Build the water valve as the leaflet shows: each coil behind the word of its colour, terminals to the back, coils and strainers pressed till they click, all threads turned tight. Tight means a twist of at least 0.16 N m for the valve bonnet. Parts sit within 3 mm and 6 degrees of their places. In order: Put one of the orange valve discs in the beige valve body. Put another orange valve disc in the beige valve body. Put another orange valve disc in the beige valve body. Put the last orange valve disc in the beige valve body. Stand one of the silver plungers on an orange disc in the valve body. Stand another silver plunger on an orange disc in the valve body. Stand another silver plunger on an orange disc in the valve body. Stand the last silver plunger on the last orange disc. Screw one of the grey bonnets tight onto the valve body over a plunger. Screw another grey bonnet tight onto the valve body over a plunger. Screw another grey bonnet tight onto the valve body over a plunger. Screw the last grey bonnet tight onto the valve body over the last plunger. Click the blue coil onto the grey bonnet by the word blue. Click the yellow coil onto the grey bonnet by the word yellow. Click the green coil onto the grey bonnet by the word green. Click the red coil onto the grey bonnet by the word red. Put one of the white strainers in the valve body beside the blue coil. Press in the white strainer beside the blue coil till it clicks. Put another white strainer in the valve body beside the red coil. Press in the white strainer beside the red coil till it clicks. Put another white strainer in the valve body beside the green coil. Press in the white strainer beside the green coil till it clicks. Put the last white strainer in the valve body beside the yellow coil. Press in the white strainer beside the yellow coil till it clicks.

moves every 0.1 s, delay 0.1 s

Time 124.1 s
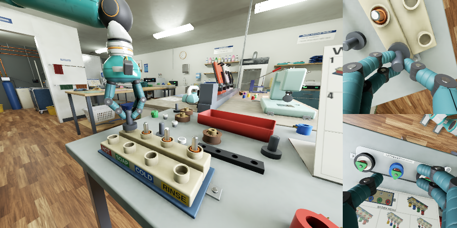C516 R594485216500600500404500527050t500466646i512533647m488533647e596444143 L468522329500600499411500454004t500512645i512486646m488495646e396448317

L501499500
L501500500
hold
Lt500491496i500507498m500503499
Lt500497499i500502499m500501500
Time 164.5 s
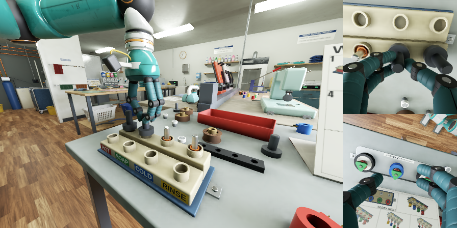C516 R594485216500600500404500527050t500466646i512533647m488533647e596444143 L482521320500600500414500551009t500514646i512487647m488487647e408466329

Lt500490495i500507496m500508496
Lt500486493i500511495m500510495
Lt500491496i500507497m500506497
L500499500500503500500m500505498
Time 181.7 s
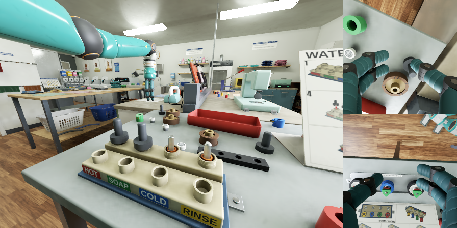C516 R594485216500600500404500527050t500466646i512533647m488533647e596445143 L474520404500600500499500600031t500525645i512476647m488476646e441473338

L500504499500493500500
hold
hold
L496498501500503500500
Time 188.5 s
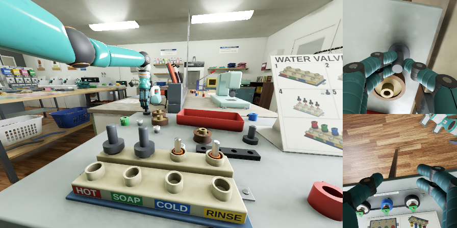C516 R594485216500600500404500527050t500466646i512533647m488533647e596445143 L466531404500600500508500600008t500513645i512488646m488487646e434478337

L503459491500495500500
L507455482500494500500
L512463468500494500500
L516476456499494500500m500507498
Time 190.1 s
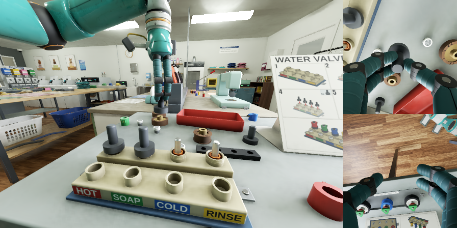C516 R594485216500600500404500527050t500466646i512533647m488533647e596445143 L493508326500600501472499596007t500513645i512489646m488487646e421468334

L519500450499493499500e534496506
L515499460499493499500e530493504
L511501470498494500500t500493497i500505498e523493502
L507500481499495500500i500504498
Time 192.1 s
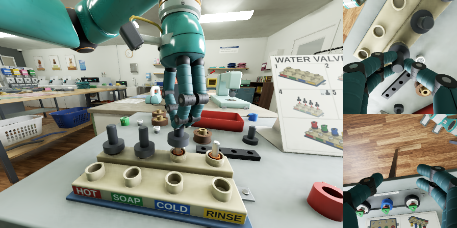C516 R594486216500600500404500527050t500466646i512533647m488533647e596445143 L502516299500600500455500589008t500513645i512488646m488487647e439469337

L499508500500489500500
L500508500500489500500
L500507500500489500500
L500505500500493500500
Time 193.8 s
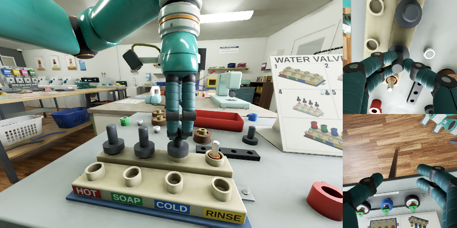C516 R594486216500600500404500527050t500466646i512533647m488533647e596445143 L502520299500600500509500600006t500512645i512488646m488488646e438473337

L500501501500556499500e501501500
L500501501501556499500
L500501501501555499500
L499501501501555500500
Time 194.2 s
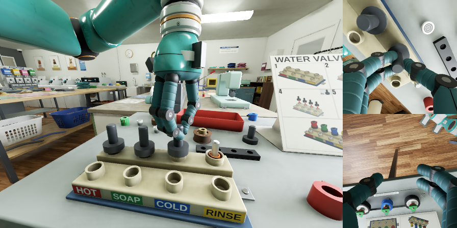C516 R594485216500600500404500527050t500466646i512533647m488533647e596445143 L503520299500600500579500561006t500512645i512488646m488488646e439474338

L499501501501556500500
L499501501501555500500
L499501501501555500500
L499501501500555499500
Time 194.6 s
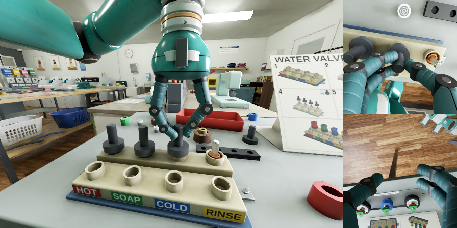C516 R594485216500600500404500527050t500466646i512533647m488533647e596445143 L503520298500600500600500494006t500513645i512489646m488489646e440476338

L499501501500556499500
L499501501501556499500e499501500
L499501501501556500500
L499501502501555500500
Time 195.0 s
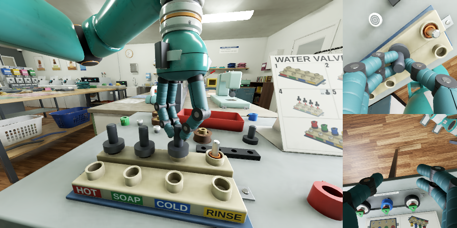C516 R594485216500600500404500527050t500466646i512533647m488533647e596445143 L503520298500600500556500417006t500513645i512489646m488490646e440477338

L499501502500555500500
L499501501500555499500
L499501501500556499500
L499501502501556499500e498501499
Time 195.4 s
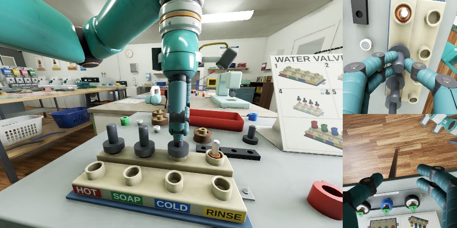C516 R594485216500600500404500527050t500466646i512533647m488533647e596445143 L502520298500600500478500402006t500513645i512489646m488490646e441479338

L499501502501556500500e496490500
L499501502501555500500
L499501502500555500500e497496500
L499501502500556500500
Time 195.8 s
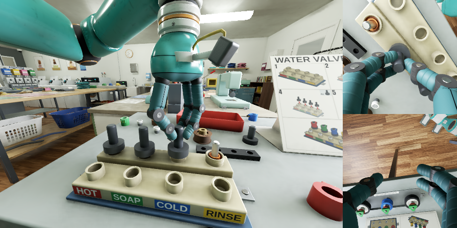C516 R594486216500600500404500527050t500466646i512533647m488533647e596445143 L502521298500600500414500448006t500513645i512489646m488490646e440477337

L499501502500554499500
L499501502500548499500
L499501502500539500500
L500501502501523500500
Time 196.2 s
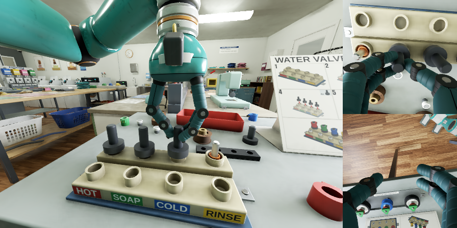C516 R594486216500600500404500527050t500466646i512533647m488533647e596445143 L502521298501600500403501524006t500513645i512489646m488490646e439478337

hold
L499501501
hold
Lt500491496i500507497m500507497
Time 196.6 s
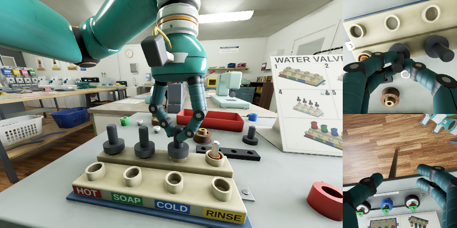C516 R594486216500600500404500527050t500466646i512533647m488533647e596445143 L502521299501600500409501542006t500513645i512488646m488490646e439478337

L500501501t500497499i500502499m500502499
L501501501500499501500t500501500i500499500m500499500
L501501501500493501500t500502500i500498500m500498500
L500501501500484500500t500503500i500497500m500497500
L500501501500470500500t500504500i500497500m500496500
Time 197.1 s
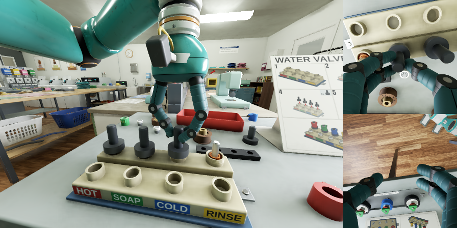C516 R594486216500600500404500527050t500466646i512533647m488533647e596445143 L502521299500600500407500535010t500515645i512486647m488488646e440478337

L500500500500457500500i500497500
L500499500500450500500t500501500
L500500499499448501500m500498500e499494501
L500500499499447501500t500501500
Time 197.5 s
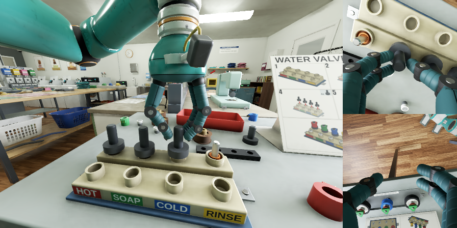C516 R594486216500600500404500527050t500466646i512533647m488533647e596445143 L502521299500600500404500472017t500518645i512483647m488485646e439478337

L501500500500447500500t500501500
L501499500500447500500m500499501
L500500500500447501500
L500500500500447501500
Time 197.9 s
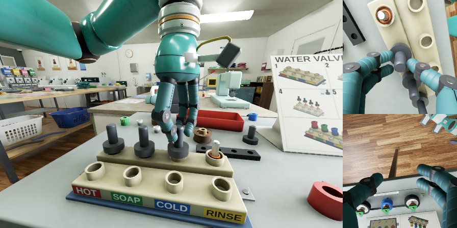C516 R594485216500600500404500527050t500466646i512533647m488533647e596445143 L502521298500600500452500412018t500519645i512483647m488483647e439476337

L501501500500447500500
L501501500500447500500
L500500500499447500500
L500499500499447500500e499494500
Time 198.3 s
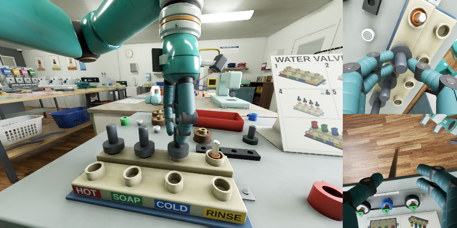C516 R594485216500600500404500527050t500466646i512533647m488533647e596445143 L503521298500600500529500404019t500519646i512483647m488483647e440475338

L501500500500447501500
L501500500500446501500
L500500501500447500500
L500500501500447500500
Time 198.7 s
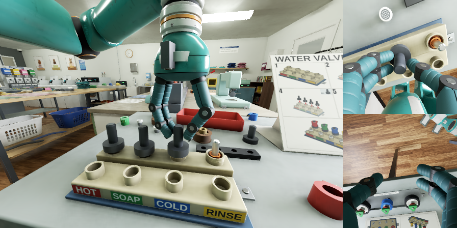C516 R594485216500600500404500527050t500466646i512533647m488533647e596444143 L503521299500600500589500454019t500519645i512483647m488483647e440473338

L500500500499447501500
L500500500499447501500
L500500501500447500500
L500500501500447500500e498493499
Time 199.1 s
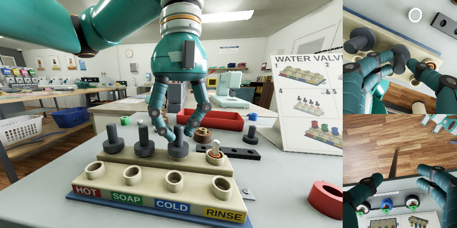C516 R594485216500600500404500527050t500466646i512533647m488533647e596444143 L503521299500600500595500532019t500519645i512483647m488483647e439472338

L499500500500448501500
L499500500500447501500
L500501500499447501500
L500500500499447500500
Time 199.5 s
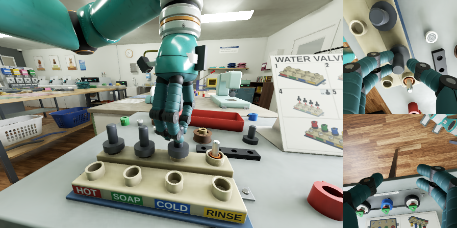C516 R594485216500600500404500527050t500466646i512533647m488533647e596445143 L502521299500600500553500585019t500519645i512483647m488483647e439470337

L500500500500447500500t500496500i500504500m500505500
L499500500500447501500t500495500i500505500m500506500
L499500500500448501500t500495500i500505500m500506500
L500500500500458500500t500495500i500505500m500506500
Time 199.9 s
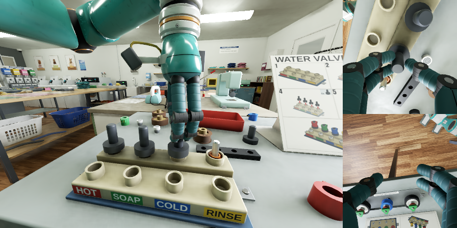C516 R594485216500600500404500527050t500466646i512533647m488533647e596445143 L502521299500600500468500595012t500515646i512486647m488486647e438469337

L500500500500469500500t500495500i500501500m500501499
L500500501500484500500t500495498i500504499m500505498
Lt500491495i500508496m500509496
L500500500500499500500t500487493i500512495m500513495
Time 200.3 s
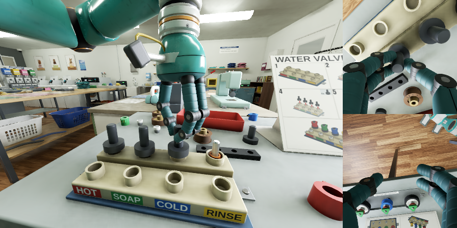C516 R594485216500600500404500527050t500466646i512533647m488533647e596445143 L502521299500600500435500576008t500513646i512487647m488488647e438469337

hold
Lm500510495
L500499501500503500500t500492496i500507497m500506497e499496499
L501500501500515500500
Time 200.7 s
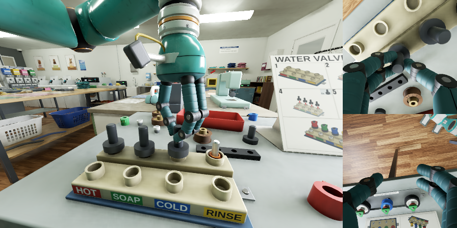C516 R594485216500600500404500527050t500466646i512533647m488533647e596445143 L502521299500600500435500576006t500512645i512488647m488489646e438469337

L501500501500530500500t500492497
L501500500500543499500t500491496i500510496m500508497
L501499500500551499500t500492497i500508497m500506498
L500500500500554500500
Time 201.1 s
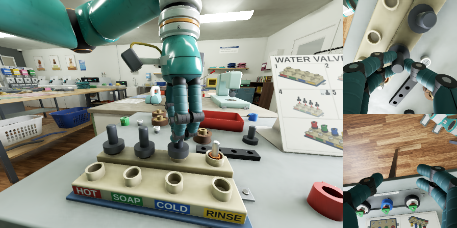C516 R594486216500600500404500527050t500466646i512533647m488533647e596445143 L502521299500600500479500598007t500512645i512488646m488489646e438469337

L500500500501554500500
L500500500501555499500t500491496m500507497
L499500500500555499500t500490496i500510496m500508497e500500500
L499500500500555500500t500488495i500511496m500509497
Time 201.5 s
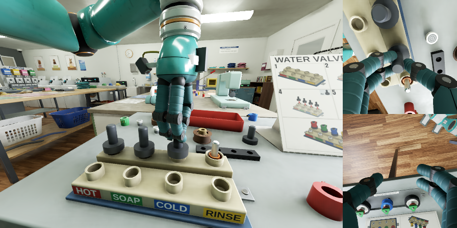C516 R594486216500600500404500527050t500466646i512533647m488533647e596445143 L503521299500600500548500588007t500512645i512488646m488489647e438471337

L499500500501555500500m500510496
L499500501501554500500
L499500501500555500500t500487494m500509496
L499500501500555499500
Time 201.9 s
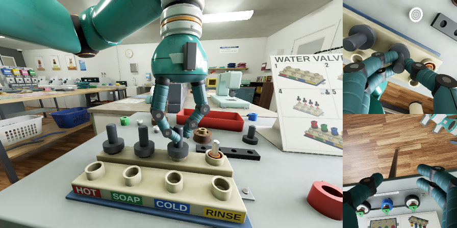C516 R594485216500600500404500527050t500466646i512533647m488533647e596445143 L503521298500600500599500515006t500513645i512489646m488490646e439472338

L498500501501555499500
L498500502501555499500e499500499
L499500502501555500500
L499500502501555500500
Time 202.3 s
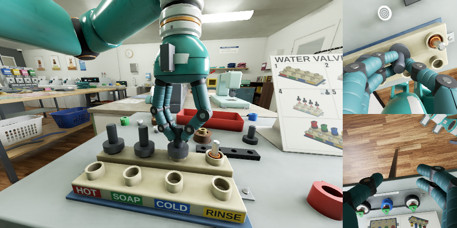C516 R594485216500600500404500527050t500466646i512533647m488533647e596445143 L503521298500600500578500438006t500513645i512490646m488490646e439474338

L499500502500554499500
L499500502500554499500i500508496m500507497
L499500502501555499500
L499500502501555500500
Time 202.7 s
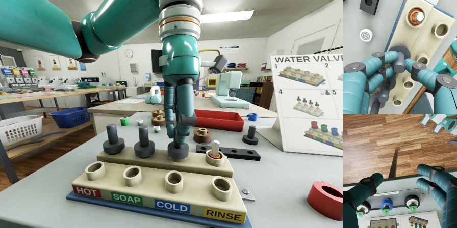C516 R594485216500600500404500527050t500466646i512533647m488533647e596445143 L502522298500600500508500400006t500514645i512489646m488491646e439475338

L499500502501554500500e499499500
L499500503500555499500
L500499503500555499500
L500500503501555499500
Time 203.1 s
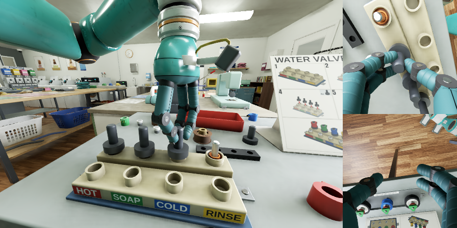C516 R594485216500600500404500527050t500466646i512533647m488533647e596445143 L502522298500600500441500420006t500513645i512489646m488491646e439476337

L500500502501555499500
L500499502501554500500
L500500502501553500500
L501500502500548499500
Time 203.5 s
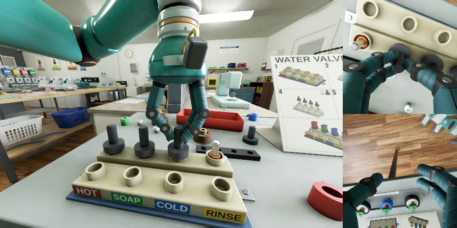C516 R594486216500600500404500527050t500466646i512533647m488533647e596445143 L502522298500600500401500488006t500513645i512488646m488490646e439478337

L501499502500539499500
L501499502500522500500
L501499501500507500500i500511496m500507498
hold
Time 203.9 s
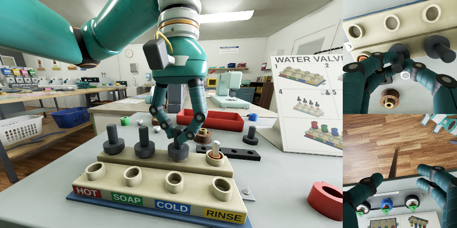C516 R594486216500600500404500527050t500466646i512533647m488533647e596445143 L502522299500600500410500543006t500512645i512488646m488490646e439479337

hold
Lt500493497i500506498m500504498
Lt500501500i500500499m500500499
Lt500502500i500498500m500499500
L500500501t500502500i500497500m500497500
Lt500503500i500497500m500496500
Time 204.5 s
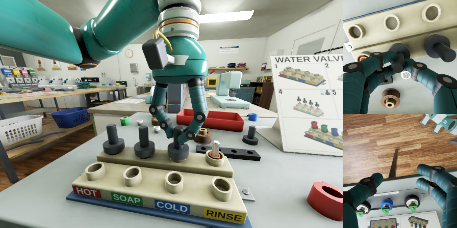C516 R594486216500600500404500527050t500466646i512533647m488533647e596445143 L502522299500600500410500543009t500514645i512487646m488489646e439479337

L500500500
hold
hold
L500500500500496500500m500497500
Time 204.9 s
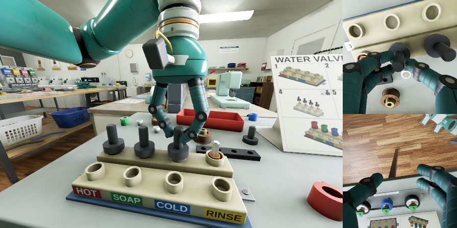C516 R594486216500600500404500527050t500466646i512533647m488533647e596445143 L502522299500600500410500543015t500517645i512484646m488485646e439479337

L500500500500489500500t500501500
L500500500500477500500i500499500
L500500499500463501500e500494501
L500500499500453501500
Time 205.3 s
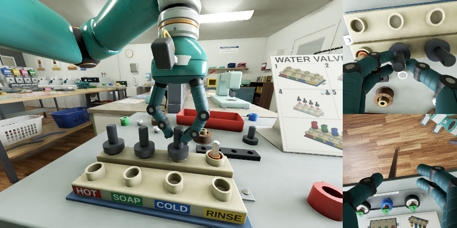C516 R594486216500600500404500527050t500466646i512533647m488533647e596445143 L502522299500600500403500526017t500518645i512483646m488483646e439479337

L500500499500449500500
L500500500500448500500
L500500500500447501500
L500500500499446501500
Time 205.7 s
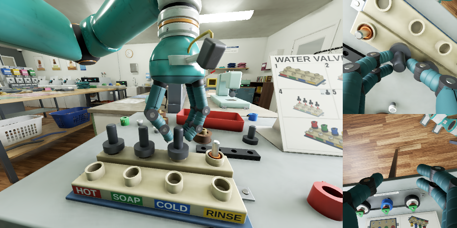C516 R594485216500600500404500527050t500466646i512533647m488533647e596445143 L502522299500600500411500455018t500518645i512483647m488483647e439477337

L501500499499447500500
L501500500500446500500
L500499500500446501500
L500499500500447501500
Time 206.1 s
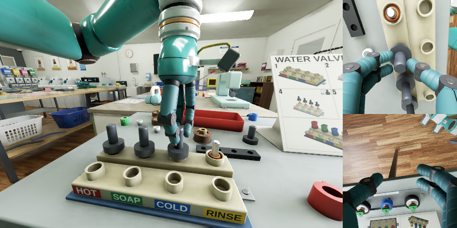C516 R594485216500600500404500527050t500466646i512533647m488533647e596445143 L502522298500600500461500408018t500518645i512483647m488483647e439476337

L501500500500447500500e500494500
L501501500500447500500
L500500500500447500500
L500500501500446501500
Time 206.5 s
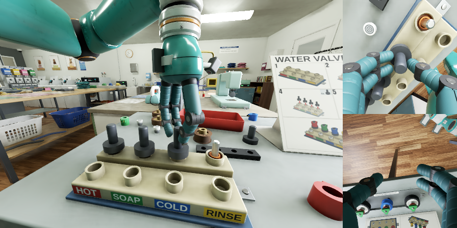C516 R594485216500600500404500527050t500466646i512533647m488533647e596445143 L503522298500600500547500412019t500518645i512483647m488483647e439474338

L501500501499447501500
L501500500499447500500
L500500500500447500500
L500500501500447501500
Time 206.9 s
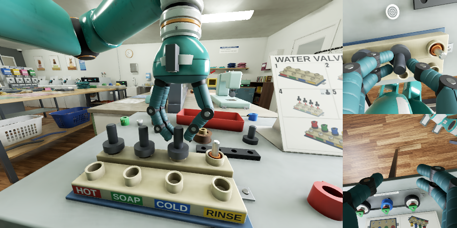C516 R594485216500600500404500527050t500466646i512533647m488533647e596445143 L503522299500600500596500473019t500518645i512483647m488483647e439473338

L500500501500447501500e499494500
L500500501500447501500
L500499500500447500500
L499500500499446500500
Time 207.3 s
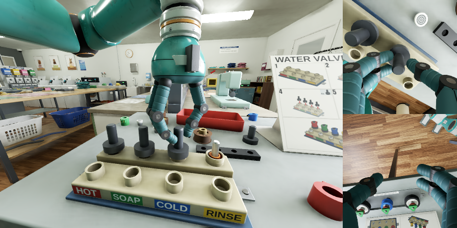C516 R594485216500600500404500527050t500466646i512533647m488533647e596445143 L503522299500600500587500549019t500518645i512483647m488483647e439471337

L499500500499447501500
L499500500500447501500
L500500500500447501500
L500500500500447500500t500495500i500505500m500505500
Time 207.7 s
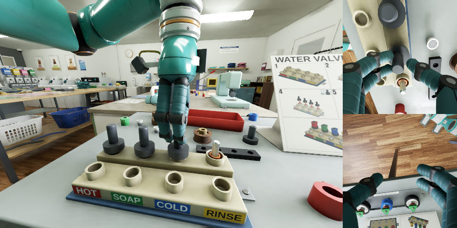C516 R594485216500600500404500527050t500466646i512533647m488533647e596445143 L502522299500600500526500597019t500518645i512483647m488483647e438471337

L500500500500447500500e498494500
L499500500499453500500i500505500m500505500
L499500500499463500500t500495500i500501500m500505500
L500500500500476500500t500499500i500501500m500501500
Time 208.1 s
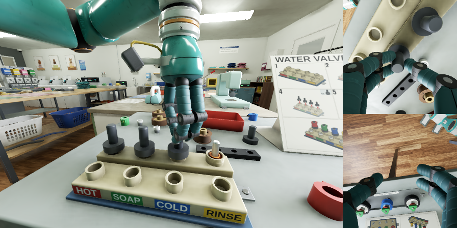C516 R594485216500600500404500527050t500466646i512533647m488533647e596445143 L502522299500600500459500591011t500515645i512486647m488486647e438469337

Lt500495498i500505498m500505498
L501500500500498501500t500490495i500509496m500508496
Lt500491496i500508497m500507497
L500500501500500500500t500491496i500509497
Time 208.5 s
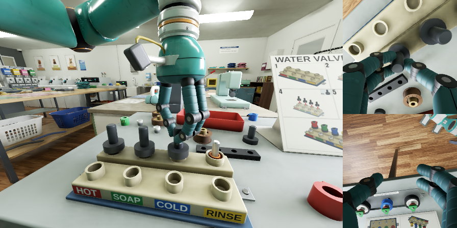C516 R594485216500600500404500527050t500466646i512533647m488533647e596445143 L502522299500600500434500575008t500513645i512487646m488488646e438469337

L500499501500508499500m500506498
L501500500500523499500t500491496m500507498
L501500500500537500500t500489495i500510496m500508497
L501500500500547500500t500491496i500509497m500505498
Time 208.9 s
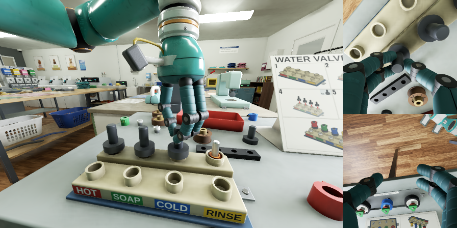C516 R594485216500600500404500527050t500466646i512533647m488533647e596445143 L502522299500600500447500585007t500512645i512487646m488489646e438469337

L500500500500553500500
L500500500501555499500
L500500500501554499500e500500500
L500500500500555500500t500490496m500507498
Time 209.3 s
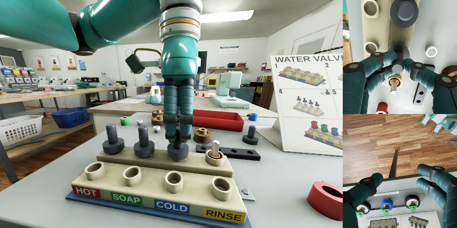C516 R594485216500600500404500527050t500466646i512533647m488533647e596445143 L503522299500600500519500598007t500512645i512487647m488489646e438471337

L499500500500555500500t500489495i500510496m500508497
L499500500500555499500t500487494i500511495m500509496
L499500500501554499500
L499500501501554500500m500508497
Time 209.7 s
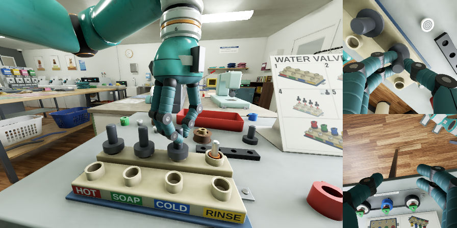C516 R594486216500600500404500527050t500466646i512533647m488533647e596445143 L503522299500600499585500553006t500512645i512488646m488489646e439472337

L498500501501555500500i500510496
L498500501501555499500e499500500
L498500502501555499500
L498500502500554500500
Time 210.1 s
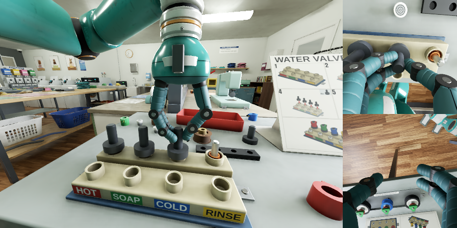C516 R594485216500600500404500527050t500466646i512533647m488533647e596445143 L503522298500600500597500474006t500513645i512489646m488490646e439473338

L499500502501554500500
L499500502501555500500
L499500502501555499500
L499500503500554499500e497499499
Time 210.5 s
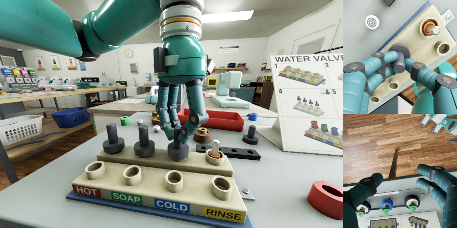C516 R594485216500600500404500527050t500466646i512533647m488533647e596444143 L503522298500600500547500412006t500513645i512489646m488490646e440475338

L499500503500554499500
L499500503501554499500
L499500503501555500500
L500500503501555500500
